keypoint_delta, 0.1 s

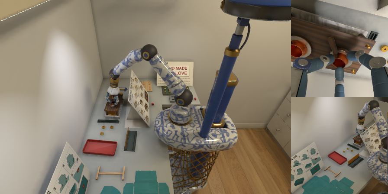R -241 872 1040, -14 99 -3, -29 -7 -95, 26, tips 0 -19 145, 24 11 146, -16 9 144. Base. Camera 993, 1 62 78, 100 -1 0

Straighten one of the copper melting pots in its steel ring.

R491500498510499488514503523t500502499i489497496m503498499 B500500500
